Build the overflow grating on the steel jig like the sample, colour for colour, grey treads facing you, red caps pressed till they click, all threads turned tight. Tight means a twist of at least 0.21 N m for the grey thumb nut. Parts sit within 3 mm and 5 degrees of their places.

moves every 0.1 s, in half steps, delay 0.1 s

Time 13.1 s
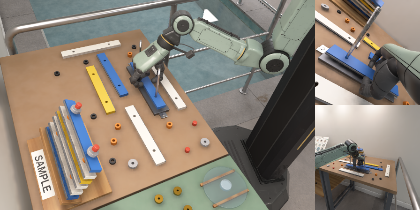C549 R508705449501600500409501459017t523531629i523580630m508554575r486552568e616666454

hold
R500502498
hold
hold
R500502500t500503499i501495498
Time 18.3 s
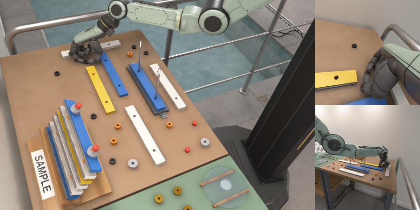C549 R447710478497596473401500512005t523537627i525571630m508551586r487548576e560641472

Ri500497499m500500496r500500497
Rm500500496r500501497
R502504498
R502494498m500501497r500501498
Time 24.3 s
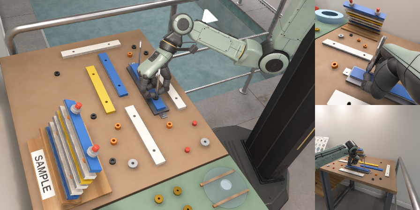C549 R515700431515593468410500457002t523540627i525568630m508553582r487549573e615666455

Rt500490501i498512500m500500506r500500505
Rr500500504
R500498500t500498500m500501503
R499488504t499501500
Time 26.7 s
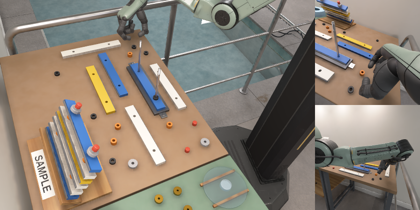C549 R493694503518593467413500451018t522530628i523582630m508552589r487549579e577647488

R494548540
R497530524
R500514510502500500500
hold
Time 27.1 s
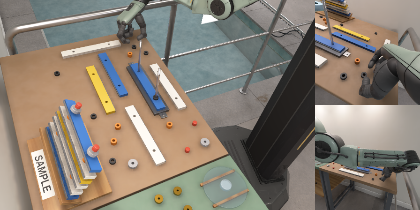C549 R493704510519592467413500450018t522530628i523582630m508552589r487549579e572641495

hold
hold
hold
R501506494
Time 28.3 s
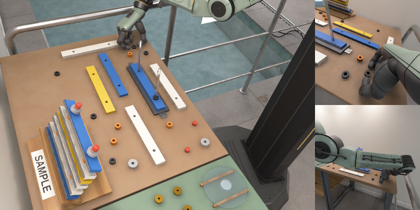C549 R493709507519593468413500450018t523530628i523582630m508552589r487549579e573642494

Ri499501501
Rt499501501i499499501
Rt499504501i500496501
hold
Rt499504500i500495500
Rt499503500i501495500
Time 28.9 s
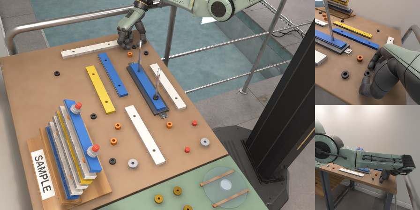C549 R493709507519593468413500450015t523532628i523580630m508552589r487549579e573642493

hold
R501506496500498502500t499502501i501496501
Rt499503501i500496501
Ri500495500
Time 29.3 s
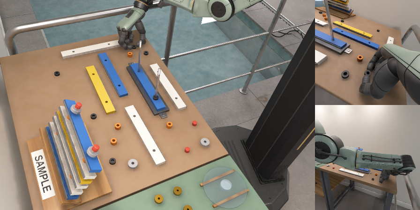C549 R493709507519593468414500449009t523535628i524574630m508552589r487549579e573642493

R500508498t499504500i500495500
Rt499500500i500499499
Rt499502499i500497498m500500497r500500497
Rm500500496
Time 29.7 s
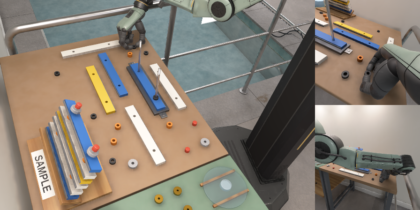C549 R493709507518593468414499449006t523537628i524571631m508552589r487549579e573642493

Rt499503500r500500496
Rm500500496r500500497
Rm500500496r500500497
Rm500500496r500500497
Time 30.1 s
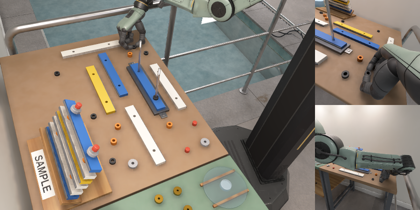C549 R493709507518593468414499449005t523537628i524571630m508553585r487549575e573642493

R500504498m500500496r500501497
R500496498
R501484494m500501497r500501498
R502460482500502500500r500501498
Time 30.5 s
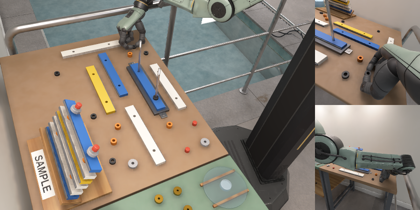C549 R493709507518593468414500449006t522537629i524571630m508553579r487550571e573642493

R504440468t500501499i500498499m500500501r500501500
R507428455500502500500r500500501
R507424444m500499503r500500502
R506420438498502498500t500502499i500497499
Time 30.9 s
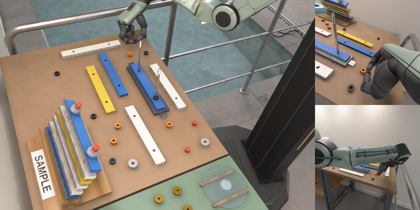C549 R494695499517593468413500451006t522537628i524571630m508553580r487550571e577648488

R508412430498504498500t501503499i501496499m500500501
R511410425498504500500m500501499r500500499
R512414421t501504499i501495499m500501498
R515424417496502497500t500504499r500500498
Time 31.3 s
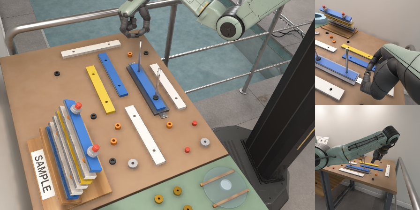C549 R495679486516593468412500453005t523537628i524570631m508553581r487550572e581652480

R517436418496504497500i500496498m500500498
R515458427496504499500
R511480445498504500500
R509498467
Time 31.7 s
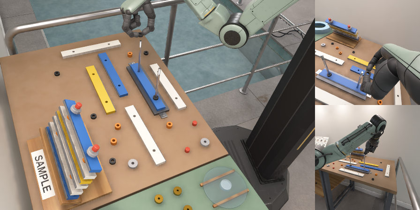C549 R499665467516593467410500456006t523537629i524570631m508553578r487550570e583655473

R503508486
R500508498t500503499
Ri500497499m500500501r500500501
R500500500498500500500m500500503r500500502
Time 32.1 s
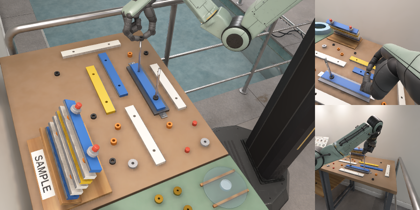C549 R500666464516593467410500457006t523537629i524570631m508553578r487550570e584656471

hold
Rr500499502
hold
hold
R500504498
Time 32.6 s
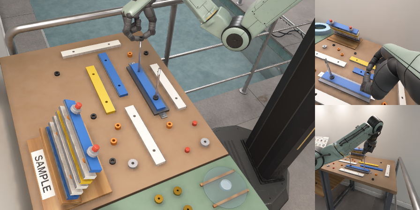C549 R500666464516593466410500457006t522537629i524570631m508553581r487549573e584656471

R498506498
R498510498
R500516500
R500528500
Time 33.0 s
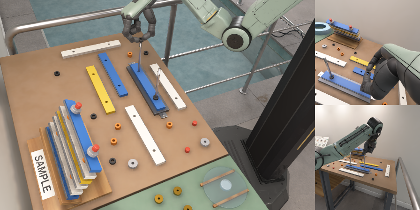C549 R499667464516593466410500456006t522537629i524570631m508553581r487549573e585656471

R500542500
R500556500
R500564500
R500568500
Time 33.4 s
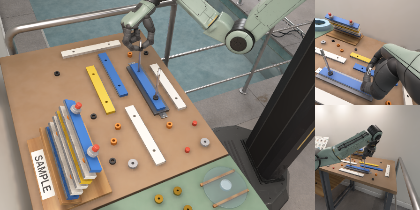C549 R499678464516593466410500456005t522538629i524570631m508553581r487549573e588658469

R500570500
R500570500t501504499i501496498m500499501
R500568500
R500560500m500500499r500501499
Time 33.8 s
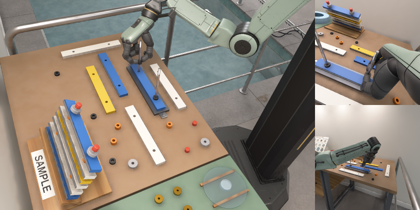C549 R499693464516592466410500456005t523538629i524570631m508553582r487549573e592660468

R502550500t501505498i501495498m500501498r500501498
R502534500m500501497
R500518500t501504498r500501498
R500510500i500496498r500500499
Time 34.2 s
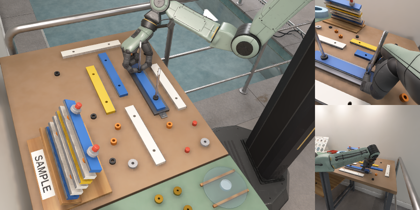C549 R499702464516593466410499456005t524538629i525570631m508553579r487550571e594660467

Rt500504499
hold
Ri501495498
Rt500504499i501496498
R500504500t500501500i500499500
Rt500499500i500501500
hold
R500500500t500498500i500501500
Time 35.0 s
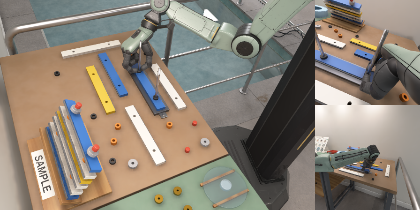C549 R499703464516593466410499456006t524537628i524570631m508553579r487550570e594660467

R502492500i500501500
R503484507502502500500t500496500i499503500
R508478522505506503500t499494500i498509499m500499503r500499503
R518472540511512504500t499491502i499512499m500499506r500499506
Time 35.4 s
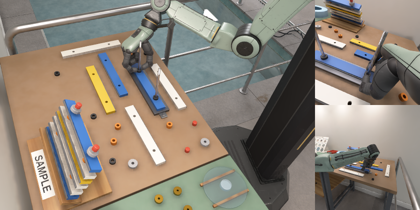C549 R500701465516593467410500457009t524535628i524572631m508553579r487550570e594660467

R540476553517518506500t498490502i498512499m500500507r500499507
R563486552521520508500t498492503i499510500m500500507r500499506
R582496529523516509500t498496500
R592504498523510507500t500500498m500500503
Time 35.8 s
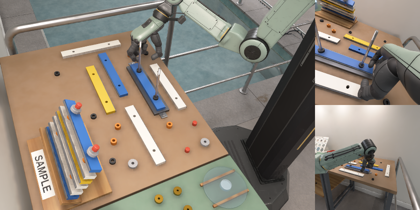C549 R507697476507597476405499469027t522523630i522586630m508553586r487549577e604663464

R588512461524500505500r500500501
R573518433520490504500
R548524416516482503500t500501500
R524526413514478503500
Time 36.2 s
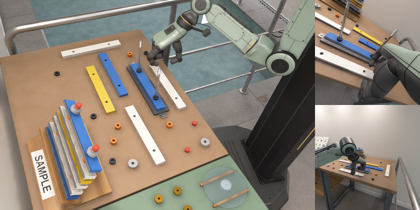C549 R524698472502600491404499471029t522523629i522589630m508553589r487548579e626666452

R506520430508480502500
R499512453504486503500
R499506475
R500502492
